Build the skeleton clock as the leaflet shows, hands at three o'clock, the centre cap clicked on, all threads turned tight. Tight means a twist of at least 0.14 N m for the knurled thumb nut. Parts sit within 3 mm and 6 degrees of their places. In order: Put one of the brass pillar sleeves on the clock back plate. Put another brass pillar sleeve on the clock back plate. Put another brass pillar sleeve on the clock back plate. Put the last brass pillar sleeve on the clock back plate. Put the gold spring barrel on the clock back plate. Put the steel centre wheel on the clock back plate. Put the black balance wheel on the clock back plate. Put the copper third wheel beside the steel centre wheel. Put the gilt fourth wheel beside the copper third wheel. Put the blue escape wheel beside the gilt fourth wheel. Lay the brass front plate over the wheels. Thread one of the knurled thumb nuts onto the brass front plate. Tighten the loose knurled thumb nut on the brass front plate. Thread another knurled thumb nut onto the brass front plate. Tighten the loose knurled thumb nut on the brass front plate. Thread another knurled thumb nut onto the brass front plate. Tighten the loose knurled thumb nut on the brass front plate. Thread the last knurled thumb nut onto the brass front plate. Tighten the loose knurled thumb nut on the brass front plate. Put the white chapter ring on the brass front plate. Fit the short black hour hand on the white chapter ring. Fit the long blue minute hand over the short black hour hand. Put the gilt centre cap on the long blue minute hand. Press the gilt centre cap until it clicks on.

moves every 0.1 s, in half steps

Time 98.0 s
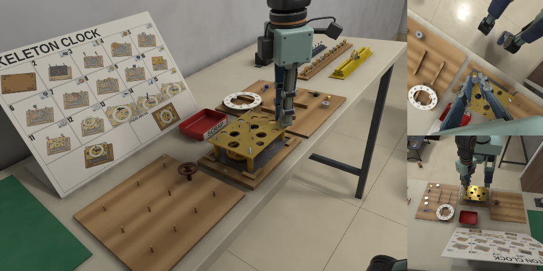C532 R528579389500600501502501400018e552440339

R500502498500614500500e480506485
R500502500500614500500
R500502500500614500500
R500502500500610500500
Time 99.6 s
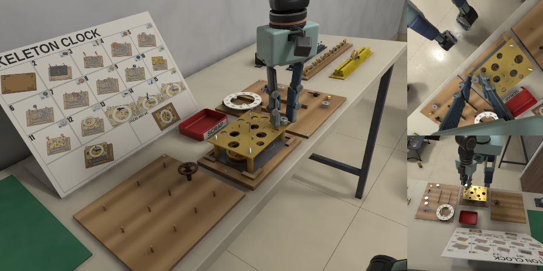C532 R528579389500600501406500465026e537447328

R500500500500410500500
R500500500500394500500
R500500500500388500500
R500500498500386500500
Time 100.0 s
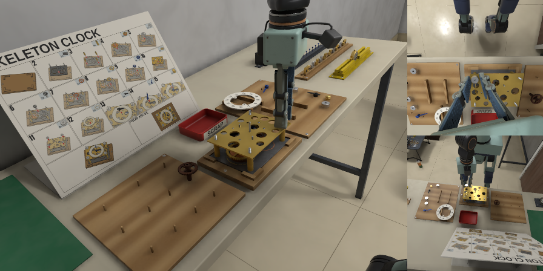C532 R528579389500600501456500410026e543443332

R502500500500386500500
R500498500500388500500
R500500500500386500500
R500500502500386500500
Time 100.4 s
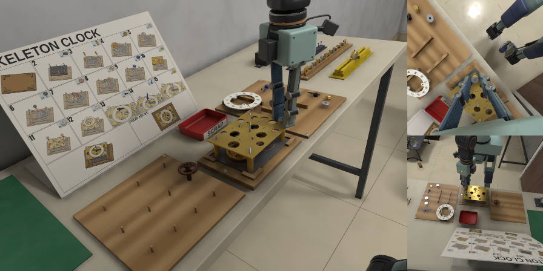C532 R528579389500600501549501413026e549441337

R502500500500388500500
R500500500500386500500
R500500500500386500500
R500500500500386500500
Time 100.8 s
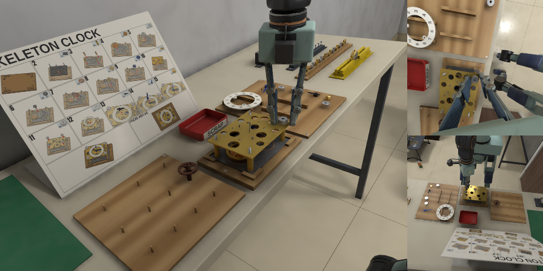C532 R528579389500600501598500482026e554440341

R500500500498386500500
R500500500498388500500
R500500502500386500500
R500498500500386500500
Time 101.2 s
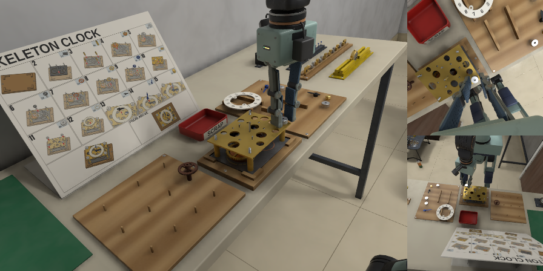C532 R528579389500600501578500563026e559440345

R500500500500386500500
R500500502500386500500
R500500500500388500500
R498500500500388500500
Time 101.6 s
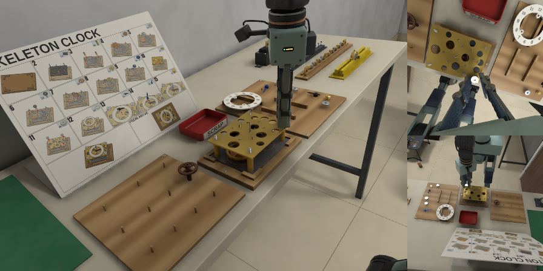C532 R528579390500600501513499599026e563440348

R500502500500386500500
R500502500500384500500
R500500498500386500500
R500500498500388500500
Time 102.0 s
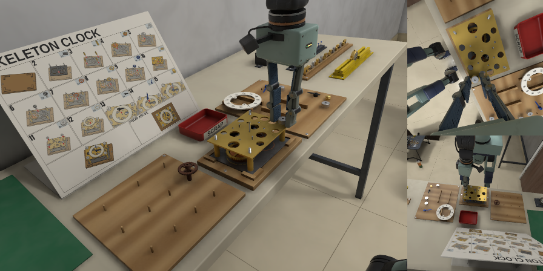C532 R528579389500600501426499567026e568440352

R500500500500386500500
R500500500500384500500
R500500500500386500500
R500500500500386500500
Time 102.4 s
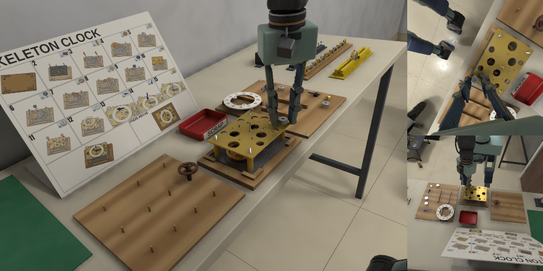C532 R528579389500600501401500485026e573441356

R500500500500388500500
R500500498500390500500
R500502498498404500500e536514533
R500500500500422500500e547520542
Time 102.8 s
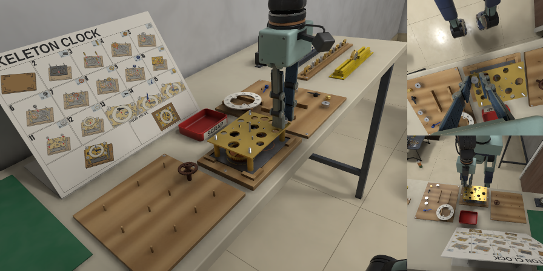C532 R528579389500600501439501420026e579443362

R500500502500458500500
R500500500500486500488
hold
hold
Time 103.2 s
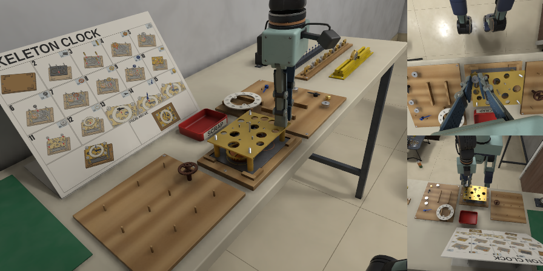C532 R528579390500600501450501413018e583445365

hold
R500500500500506502500
R500500500500532502494e509504505
R500500500498562500500
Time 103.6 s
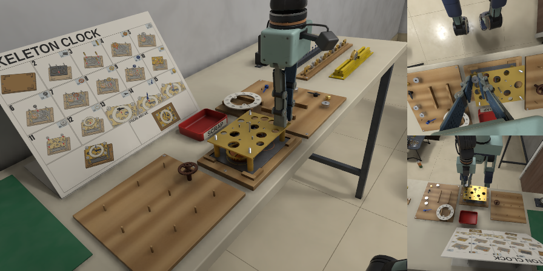C532 R528579390499600501441501419018e584445365

R500500500498590500500
R500502500500606500500
R500500500500612500500
R500500500500614498500
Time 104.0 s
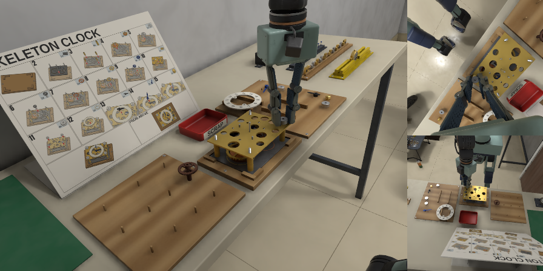C532 R528579390499600501400499492018e579443361

R500500500500614498500
R500500500500614500500
R500500500500612500500
R500500502500612498500
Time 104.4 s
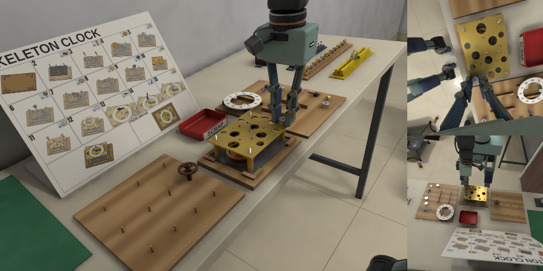C532 R528579389499600501422499563018e573441356

R500500502500614498500
R500500502500614500500
R500500500500614500500
R500500500500614500500
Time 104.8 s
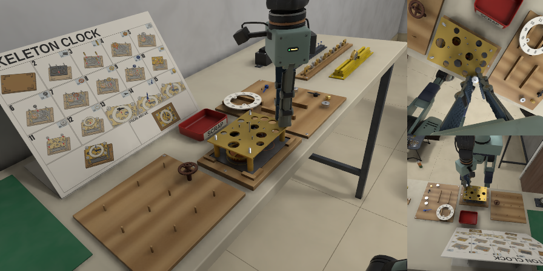C532 R528579389500600501497499600018e568440352

R502500500500616500500
R502500500500612500500
R502500500500612500500
R502500500500614500500
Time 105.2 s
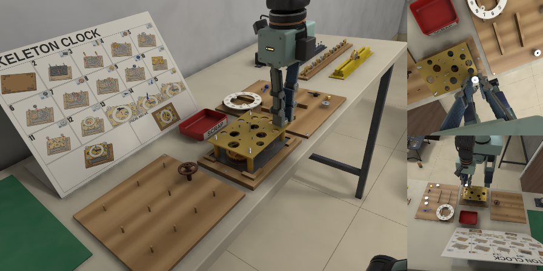C532 R528579389500600501581500558018e563440348

R502500500500616500500
R502500500500614500500
R502500500500614500500
R502500500500612500500
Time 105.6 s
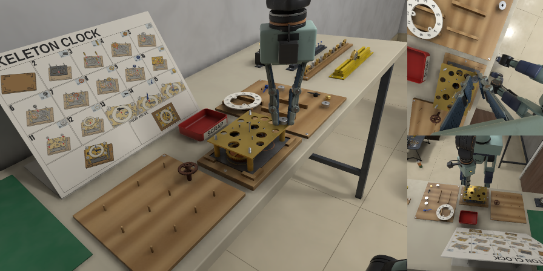C532 R528579389500600501599501486018e559440345

R502500498500614500500
R502500498500616500500
R502500498500614500500
R500500500500614500500
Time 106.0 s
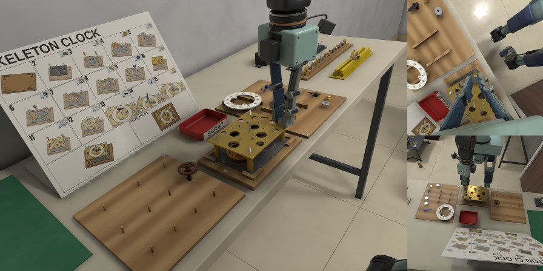C532 R528579389500600501544501410018e554440341

R500500500500614500500
R500500500500614500500
R500500500500614500500
R500500500500614500500
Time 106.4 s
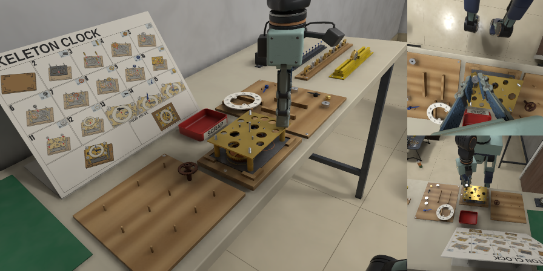C532 R528579389500600501471501404018e548441337

R500500500500616500500
R500502500500612500500
R500502500500596500500e454520468
R500502500500576500500e443528459
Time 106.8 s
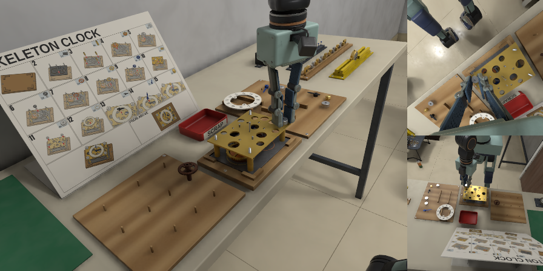C532 R528579389500600501410500456018e541444331

R500500500500544500500
hold
hold
R500500502500500500510
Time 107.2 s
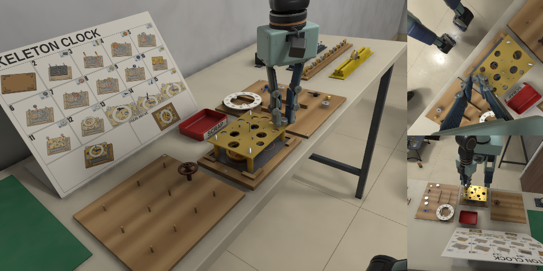C532 R528579389500600501403500475018e536447328

R500500502500500500508
hold
hold
R500500498500494500500e491504493
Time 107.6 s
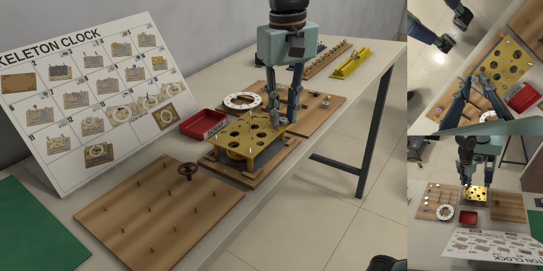C532 R528579389500600501403500474026e536447328

R500500498500468500500e489506491
R500500500500438498500
R500500500500410498500
R502500500500392500500
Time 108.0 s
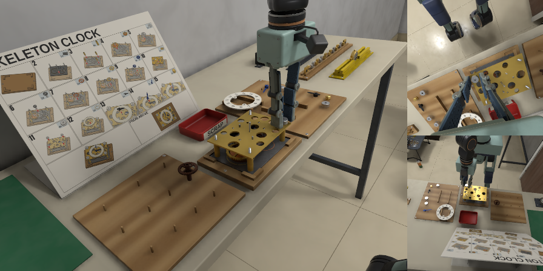C532 R528579389500600501423501436026e537446328

R502500500500388500500
R500498500500386500500
R500498500500386500500
R502500500500386500500
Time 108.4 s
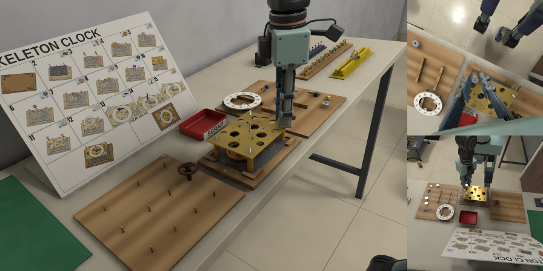C532 R528579389500600501510501401026e545443334

R500500500500384500500
R500500500500386500500
R500500500498386500500
R500500500498386500500
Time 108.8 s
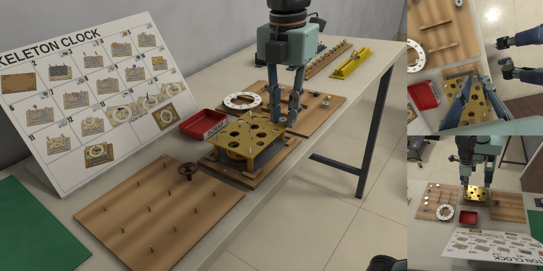C532 R528579389500600500583500444026e551441339

R500500500500384500500
R500500500500384500500
R500500500500384500500
R500500500500384500500
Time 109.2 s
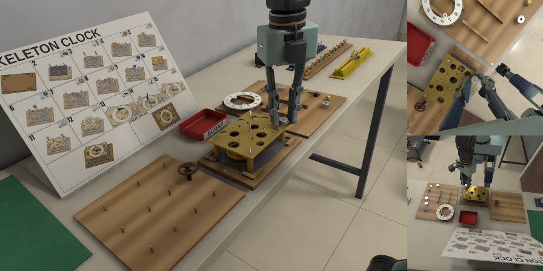C532 R528579389500600501598500518026e556440343

R500500500500384500500
R500500500498384500500
R500500502498386500500
R500500500500384500500
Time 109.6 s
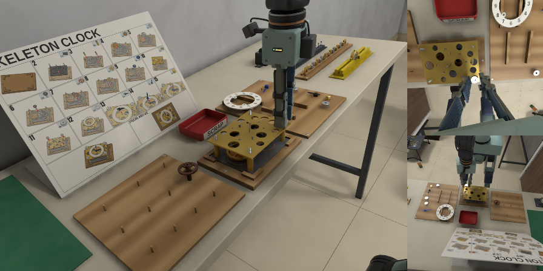C532 R528579390500600500539500592026e561440347

R500500500500386500500
R500500500500384500500
R500500500500384500500
R500500500500386500500
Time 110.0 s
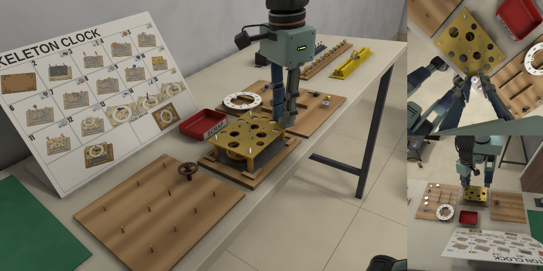C532 R528579390500600501454499589026e565440350

R500500500500386500500
R500500500500384500500
R500500498500384500500
R500500498500388500500
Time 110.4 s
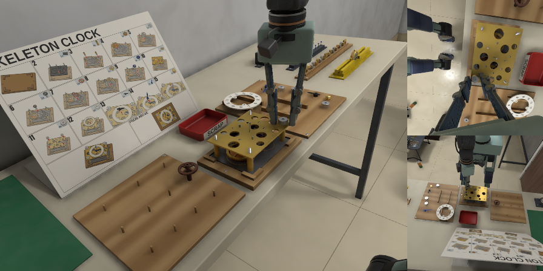C532 R528579389500600501402500521026e570440354

R500502500500402500500
R500502500500424500500
R498500500500456500500
R500498500500486500488
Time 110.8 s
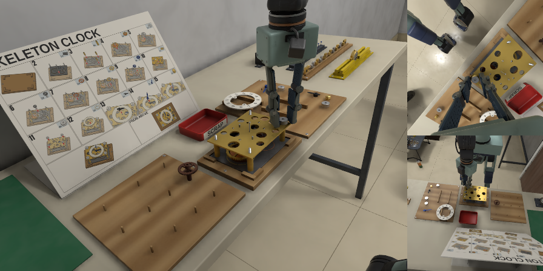C532 R528579389500600501403500474026e573441357

hold
R500500500
hold
R500500500498504500500
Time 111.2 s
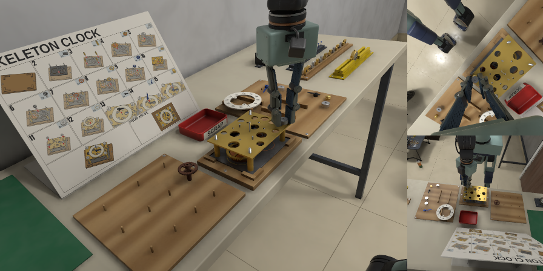C532 R528579389500600501403500475018e573441357

R500502500498530500494
R500502500500560500500
R500502500500586500500
R500502500500602500500
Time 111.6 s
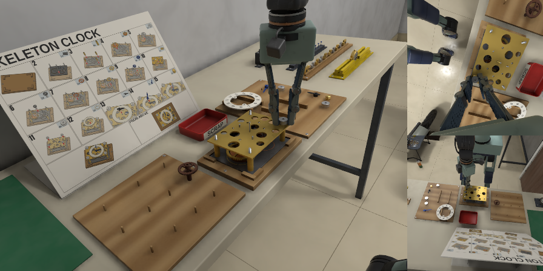C532 R528579390500600500403500525018e571441355

R500502500500608500500
R500502500500610500500
R500502500500608500500
R500502500500608498500
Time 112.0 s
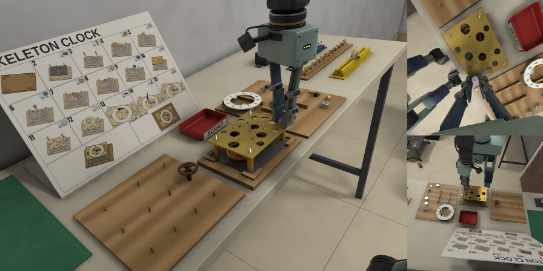C532 R528579389500600500453499588018e567440351

R500502500500610498500
R500502500500610500500
R500502500500608500500
R500500500500610500500
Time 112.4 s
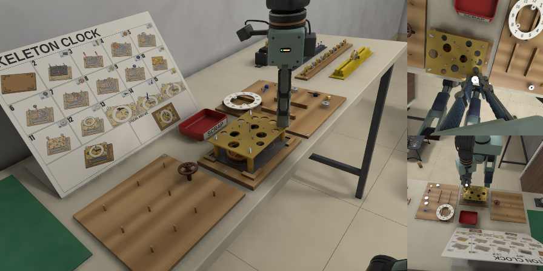C532 R528579389500600500534500594018e562440348

R502500500500608500500
R502500500500608500500
R502500500500610500500
R502500500500610500500
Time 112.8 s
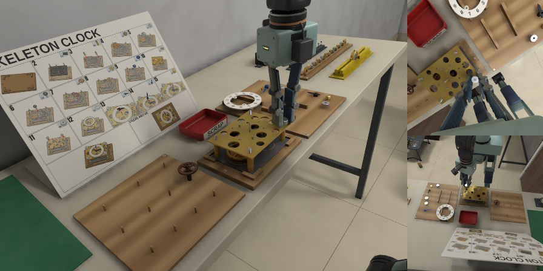C532 R528579389499600501592500539018e558440345

R502500500500610500500
R502500500500610500500
R502500500500610500500
R502500500500610500500
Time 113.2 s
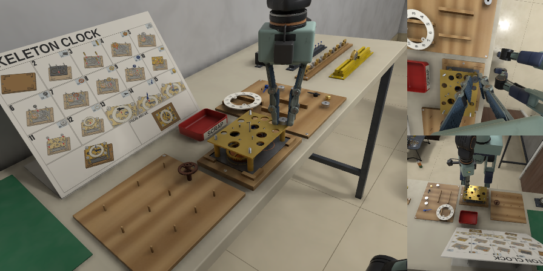C532 R528579389499600501595501467018e554440341

R502500500500610500500
R502502500500610500500
R500502500500610500500
R500502500500612500500
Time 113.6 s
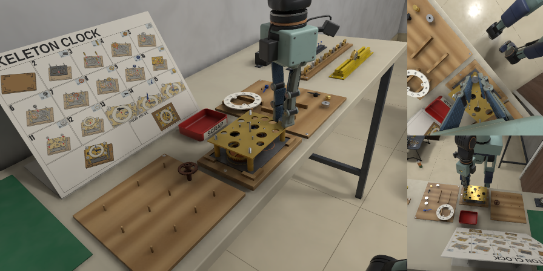C532 R528579389499600501531501405019e549441337

R500502500500612500500
R500502500500610500500
R498502500500596500500
R498500502500574500500
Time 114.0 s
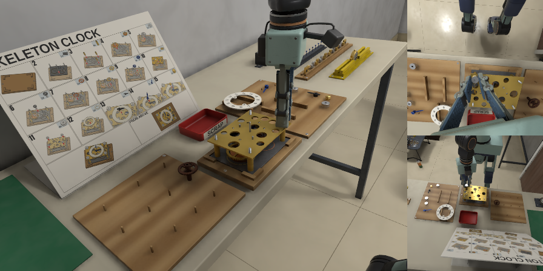C532 R528579389500600501457500410019e543443333

R500500502500542500500
hold
hold
R500500500500502500510
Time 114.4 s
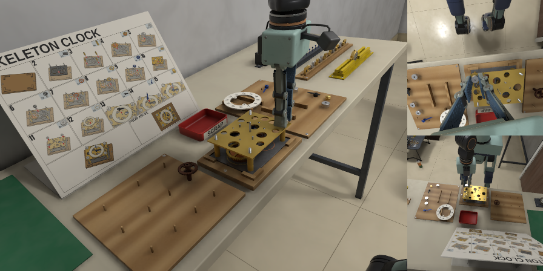C532 R528579389500600501447500415019e542444332

R500500500500502500507
hold
hold
hold
R500490500
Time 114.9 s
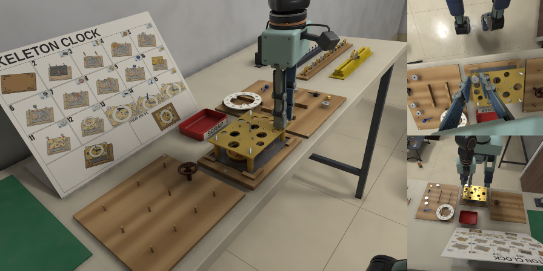C532 R528579389500600501446500416026e541444332

R502478502500492500505
R516476516500454500500
R534482532500412500500
R543492544500390500500
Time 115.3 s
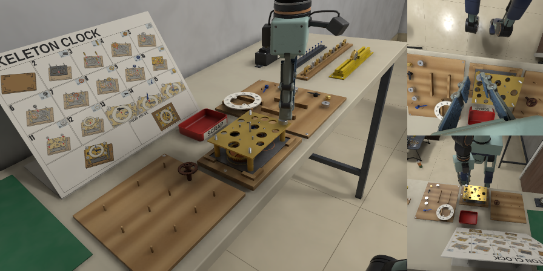C532 R530575392500600501467501405031e547441334

R545500546500384500500
R545506544500384500500
R545508546500384500500
R545508544502382500500
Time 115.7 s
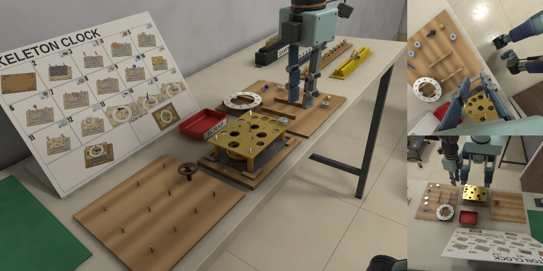C532 R541576403499600500561500420031e555441345

R543510544502384500500
R543512544500384500500
R545514546500384498500
R543516546502384500500
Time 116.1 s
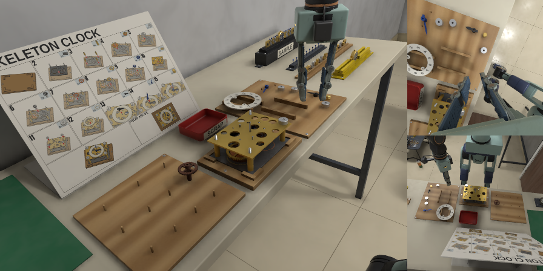C532 R551578413500600500600500497031e562443355

R543516544502386500500
R543520544500384500500
R541522543500388500500
R536528535500406500500
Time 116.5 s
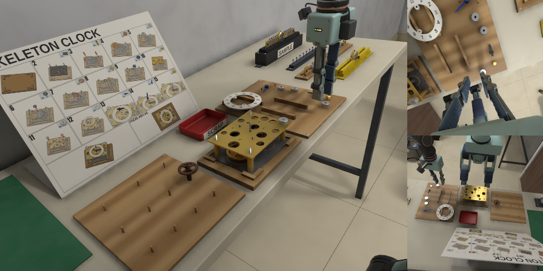C532 R560583423500600500567500574031e571447366

R525530525502430500500
R512520514502462500500
R505506505
R500500500500498500500
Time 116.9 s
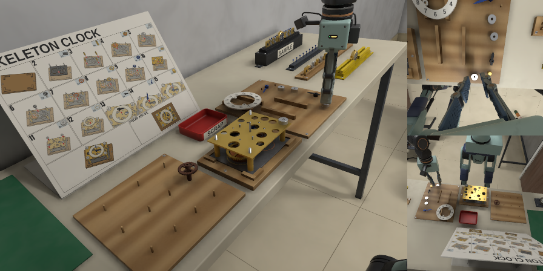C532 R564587426500600500540500592031e575450371

hold
R500500500
R500502500
R500516498
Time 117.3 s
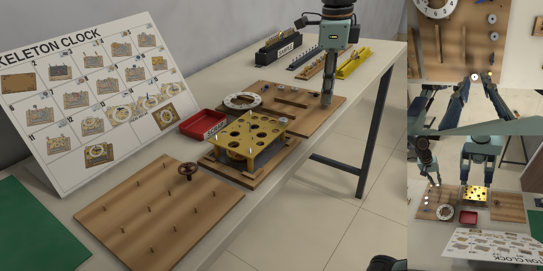C532 R564587426500600500539500592031e575450371

R498530498502500500483
R498524500
hold
hold
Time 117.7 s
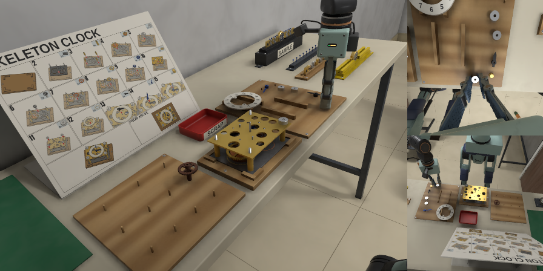C532 R564591426500600501539499592019e575452373

hold
hold
R500496498500502498493
R500484498500500500504
R494470497500494500500
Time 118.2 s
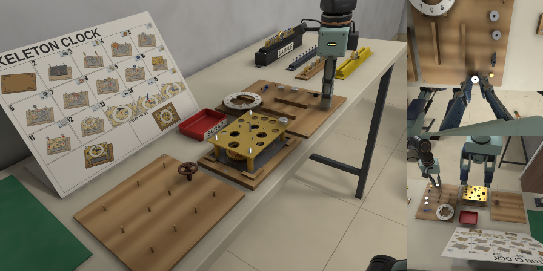C532 R564591426500600501540499592019e575451372

R472462482500464500500
R444464465498428500500
R429470455498408498500
R421474452500398500500
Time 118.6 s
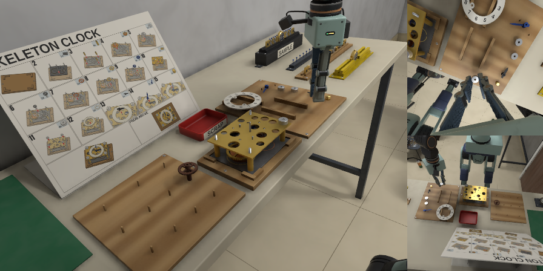C532 R553582420501600501494499600019e575446366

R420480450500396500500
R419482452500396500500
R421484450498398500500
R420484450498396502500
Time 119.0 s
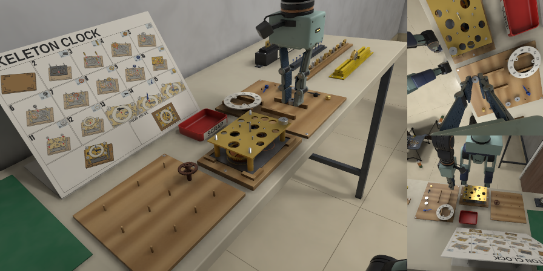C532 R538578410501600502431499572019e573443361

R421486450498396502500
R420486450500394500500
R421488450500396500500e482504500
R421490450498398502500e481508506
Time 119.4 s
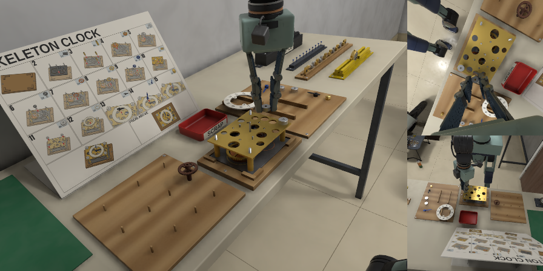C532 R518575397501600502400501491019e570444361

R421492450498396502500e482512514
R423494450500396500500
R421496450500396500500
R425500453498402502500
